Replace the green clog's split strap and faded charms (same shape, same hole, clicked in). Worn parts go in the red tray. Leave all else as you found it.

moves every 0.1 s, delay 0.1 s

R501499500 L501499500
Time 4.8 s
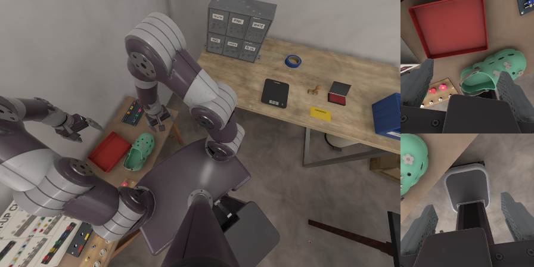C569 R452662322501600500582500558094e480543306 L365653304500600499581501558094e403550269 E465569

B500499503
B501497510
B503493520
B504489530
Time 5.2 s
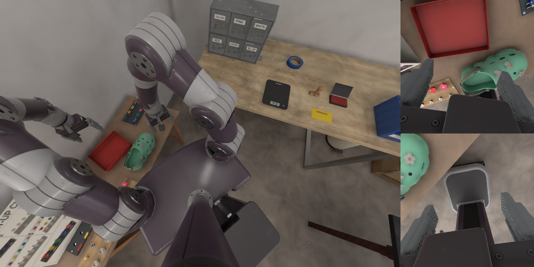C568 R452662322501600500582500558094e481543306 L365653304500600499581500558094e403550270 E465569

R502500500 B505486539
B507484548
B509481557
L501499499 B509479563
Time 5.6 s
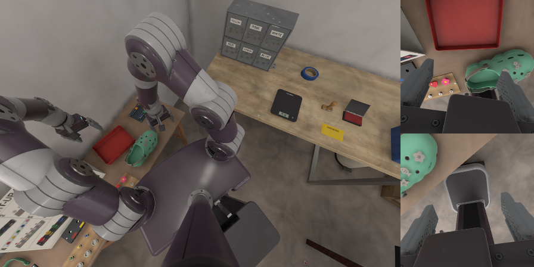C568 R452662322501600500582500558094e481543306 L365653304500600499581501558094e403550270 E465569

B510477569
B511475574
B511474577
B512474579
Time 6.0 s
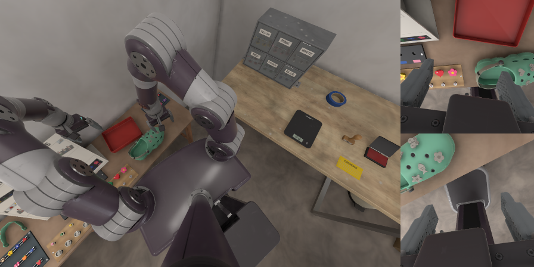C568 R452662322501600500582500558094e480543307 L365653304500600500581500558094e403550269 E465569

B512473580
B512474579
B512474577
B511475575
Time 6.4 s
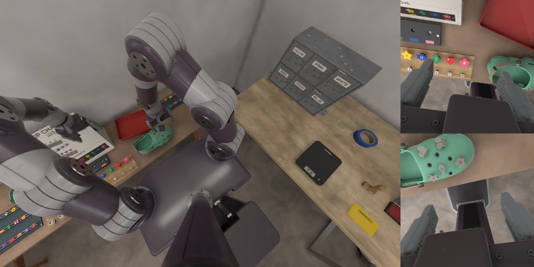C569 R452662322501600500582500558094e481543305 L365653304500600499581501558094e403550270 E465569

B510477570
B509479564
B508481557
B507483549
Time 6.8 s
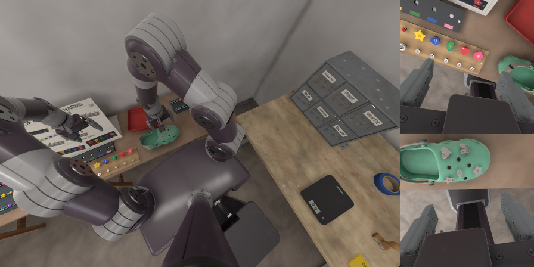C569 R452662321501600500582500558094e480543306 L365653304500600499581500558094e403550269 E465569

B506486541
B504489532
B503493521
B502496511
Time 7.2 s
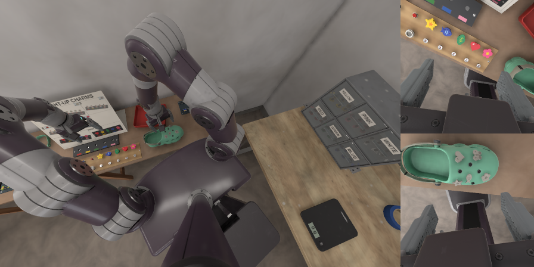C569 R452662321501600499582500558094e480543306 L365653304500600499581501558094e403550269 E465569

hold
hold
hold
E508497
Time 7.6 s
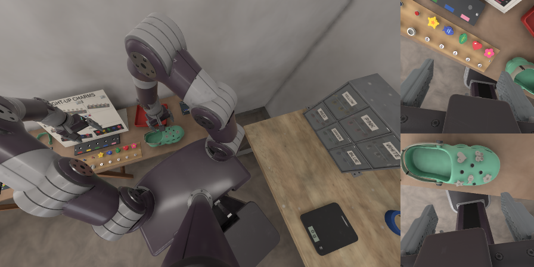C569 R452662321501600500582500558094e480543306 L365653304500600499581501558094e403550269 E465569

E531489
E560479
E579472
E577473
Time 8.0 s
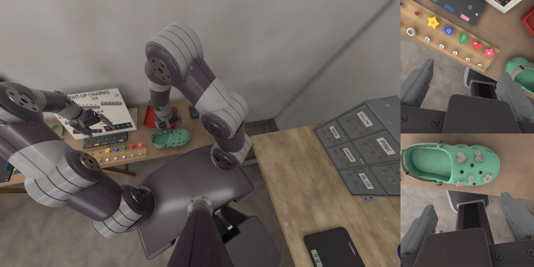C565 R466663327501600499589500545094e492544307 L377654323500600499589501546094e410551282 E473566

E554481
hold
hold
hold
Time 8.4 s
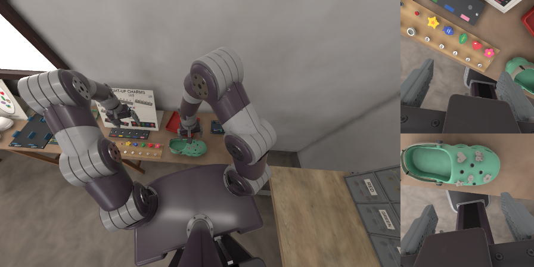C561 R488665330501600499597500524094e509546306 L401656347500600500597501524094e424553300 E487561

hold
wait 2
R498507496501503502460 L505501498501504500460
R494516493503506505460 L511503498501508499460
R490525491506508507460 L516506497501512500460
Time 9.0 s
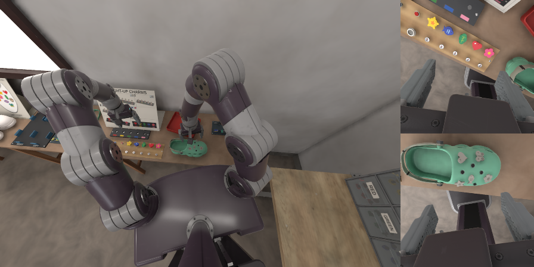C561 R489666330499600500598501521082e509546306 L402656347500600500598500521073e424553300 E487561

R488531490509511508473 L519508496502516501476
R487532489509512511500 L522509496503518502500
R487530488508512513500 L522508496504518502500
R487526488504510515500 L522508497506517503500
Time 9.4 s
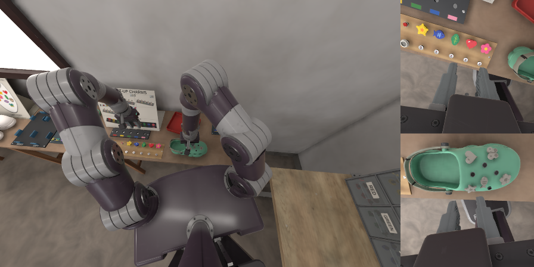C561 R484679326489599511599510507027e502554308 L410660346499600503600501499030e428552301 E487561

R489521490499507517500 L521508497507517503500
R490517490494503518500 L521508498508517504500
R491515491491500517500 L521508498508516504500
R490516493492500515500 L521508498508516504500
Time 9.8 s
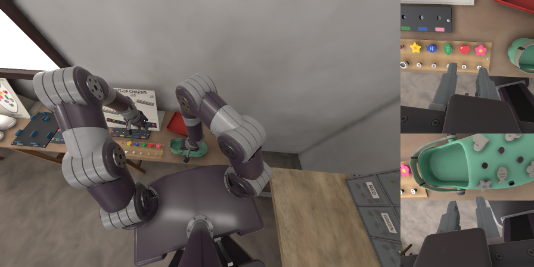C561 R478689322468594513594532496027e498565313 L419664346496599514596508473030e433550300 E487561

R489519494494500511500 L522509497507517504500
R489521496497500507500 L523509496504517503500
R490519498499500503500 L523509495502518503500
R494511499 L524509495501518502500
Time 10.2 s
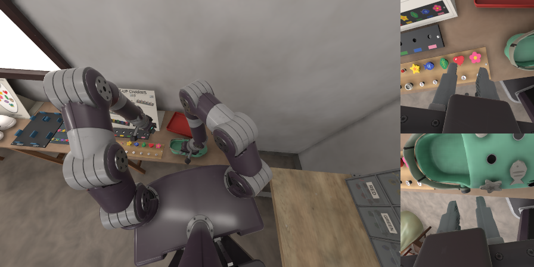C561 R473697320454589505588546492027e497577321 L428668345495597524586516451030e437551300 E487561

L525509496500518501500
L525509496500519500500
L525508496500519498500
L525508495499519496500
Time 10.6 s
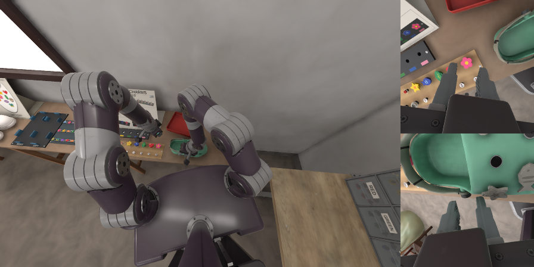C561 R472700320453588505588547492027e495580321 L437672343498597525571519432030e443554300 E487561

L524507495499519496500
L523507496499518495500
L522508496498518494500
L522507495498518494500
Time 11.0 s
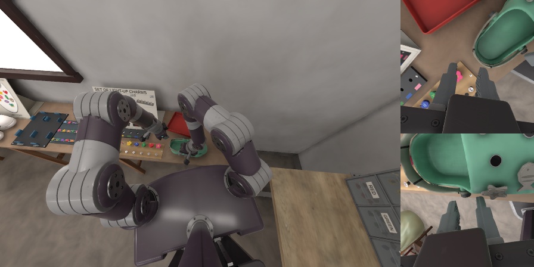C561 R472700320453588505588547492027e495580322 L449677342511597522547515413030e445561295 E487561

L521506495497518493500e500511505
L520506495497517492500
L520506495497517492500
L519506494497517491500
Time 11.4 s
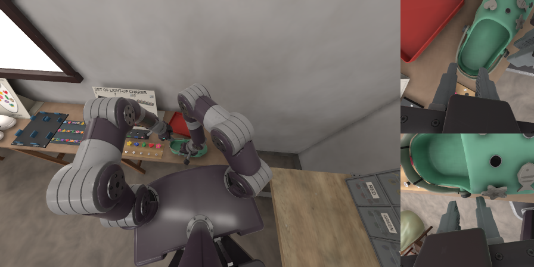C561 R472700320453588505588547492027e495580321 L457681340525596513523507403030e445567296 E487561

L519507494496516491500
L518510495497515491500
L517514495498515492500
L511519496499510495500
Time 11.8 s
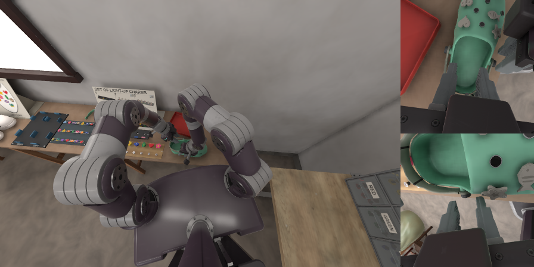C561 R472700320453588505588547492027e495580321 L466685338538592501500501400030e445574300 E487561

L505521498
L501513498
L500504498500500500500
hold
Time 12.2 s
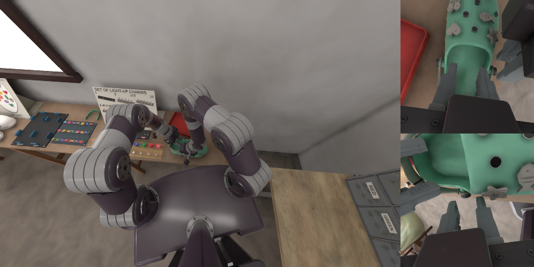C561 R472700320453588505588547492027e495580321 L469692336542591496490500400030e446581303 E487561

hold
L500499500
hold
L498504499
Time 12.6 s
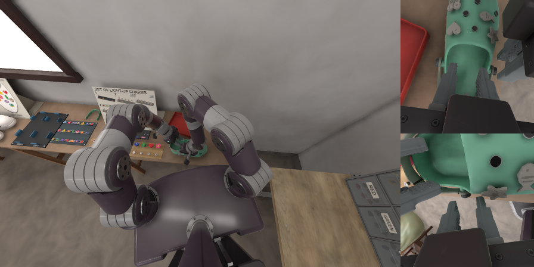C561 R472700320453588505588547492027e495580321 L469693337542591496490500400030e446581304 E487561

L495512499500499500500
R498503500 L495519499
R495508500 L497523498501499500500
R494511499500499500500 L500522498
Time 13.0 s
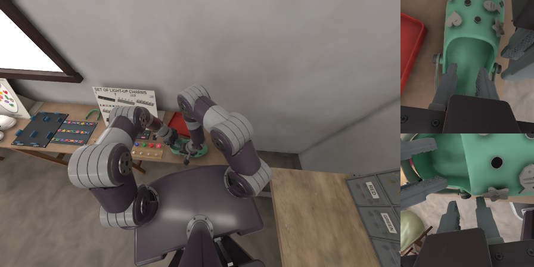C561 R471701320453588505588547492027e495581322 L467697337542590496491500400030e444586305 E487561

R494511499 L504518498500499501500
R496507500 L505512498500499501521
R499503501
R501500502 L501500499
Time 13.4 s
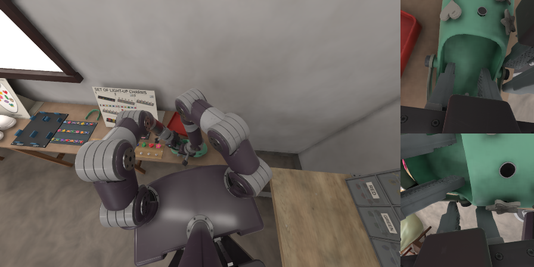C561 R469706320453588504588547492027e493586321 L468706336542591496492500400049e445592307 E487561

hold
L501499499
hold
R500499500500500500473
hold
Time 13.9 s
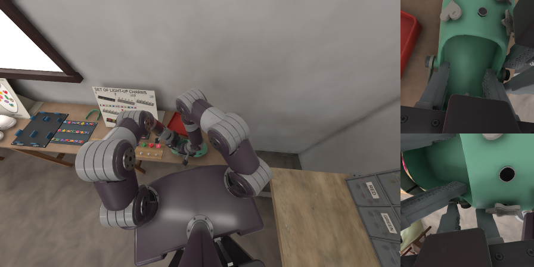C561 R469706321453588504588547492027e493586322 L468706336542591497492500400050e445592307 E487561

hold
hold
R500499498
R500499494
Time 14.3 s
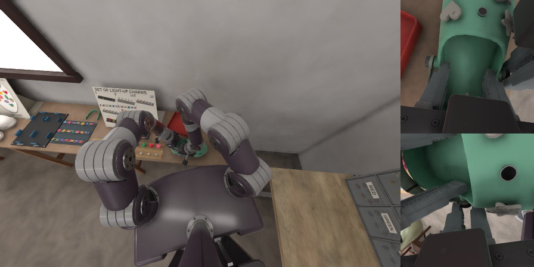C561 R469706321453588504588547493014e493586322 L468706337542591497492500400050e445592307 E487561

R500499491
R500499488
R500499486
R499499489
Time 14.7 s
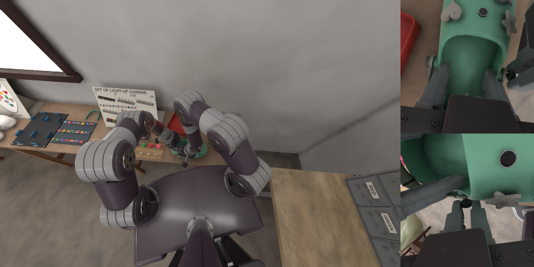C561 R469706317453588504588547492014e491586320 L468706336542591496492500400050e445592307 E487561

R500500492
hold
hold
hold
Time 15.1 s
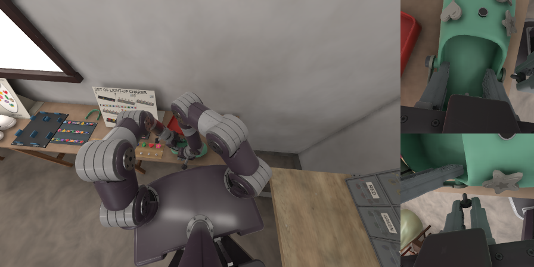C561 R468706315453588504588547492014e490586318 L468706336542591496492500400050e445592307 E487561

hold
hold
R500498499
L500498499
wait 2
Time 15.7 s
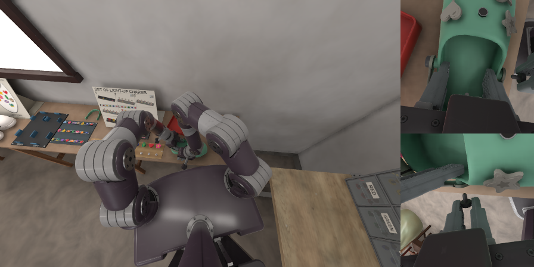C561 R468705315453588504588547492014e490586318 L468706336542591497492500400050e445592307 E487561

hold
R509492498
R519484498500501499500
R529482499500501495500
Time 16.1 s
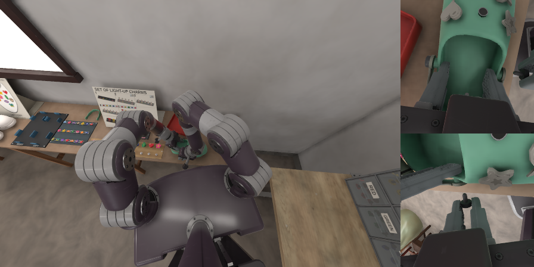C561 R470704315453588504588547493014e491585318 L468706336542591497492500400050e445592306 E487561

R537486501500501489500
R537493503501502484500
R534499505502503481500
R532501505501502480500
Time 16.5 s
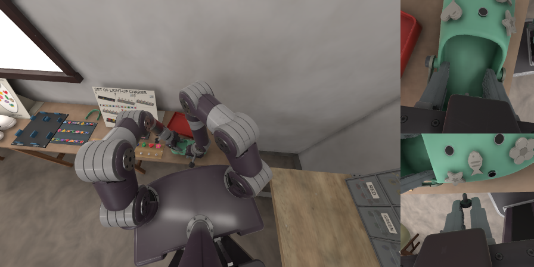C561 R485699316469595506594531490014e497576319 L468706336542591497492500400050e445592306 E487561

R532501503499500480500
R534503502495498481500
R535504502492498483500
R535505502488497486500
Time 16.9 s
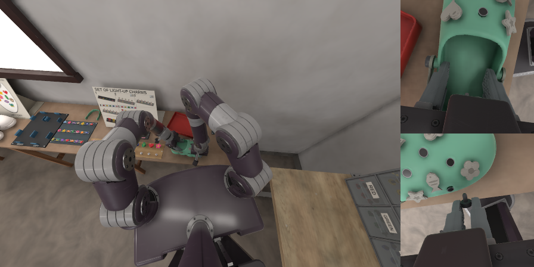C561 R500700318496600502600504491014e499573319 L468706336542591497492500400050e445592307 E487561

R534505501484497489500
R533505500483498492500
R529505498484500496500
R522505498485501503500
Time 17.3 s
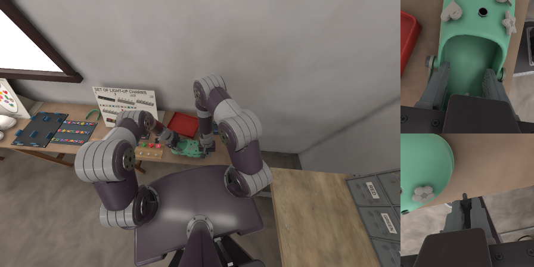C561 R514702318510597479599489495014e507576328 L468706336542591497492500400050e445592306 E487561

R514505498487503509500
R510509499490504510500
R510515499492503507500
R508523499496502503500
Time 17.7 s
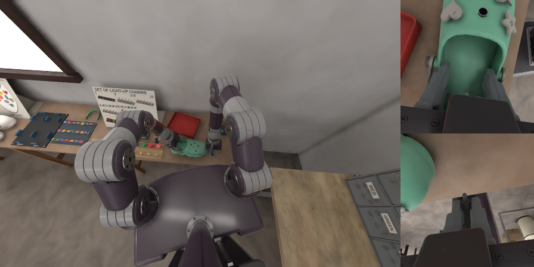C561 R520706318498592461600499492014e521582336 L468706336542591497492500400050e445592306 E487561

R503528500499501500500
R500525500
R500517499
R500508499
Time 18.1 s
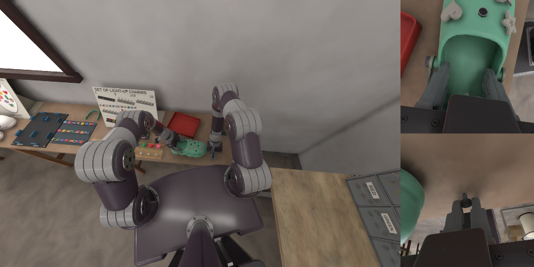C561 R522717318497591458600500491014e524594340 L468706336542591497492500400050e445592306 E487561

Re500503507
hold
hold
R500499499500500500510
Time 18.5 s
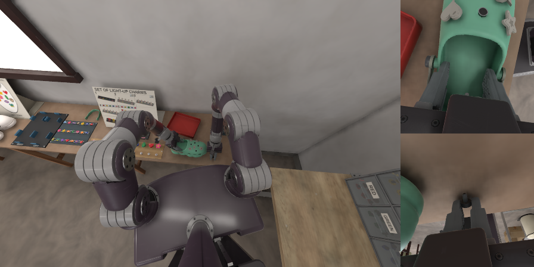C561 R522718318496591459600500491014e524596341 L468706336542591497492500400050e445592306 E487561

R500499499500500500507
hold
hold
R500500499500500500506
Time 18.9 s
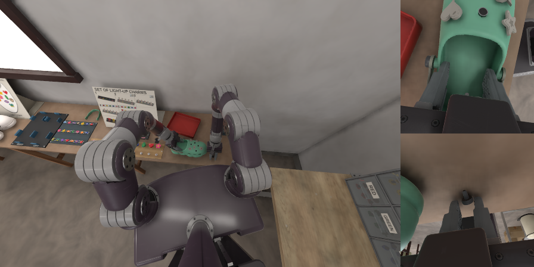C561 R522718318496591459600500491021e524596341 L468706336542591497492500400050e445592306 E487561

hold
R500499499
R500493502
R500485506
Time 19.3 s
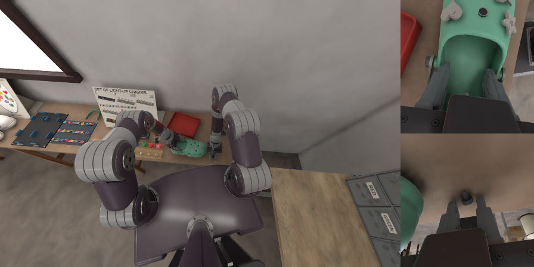C561 R522718318496591459600500491027e524596341 L468706336542591497492500400050e445592306 E487561

R498478509502500502500
R494473512504501504500
R488468518506502506500
R482464523509502509500
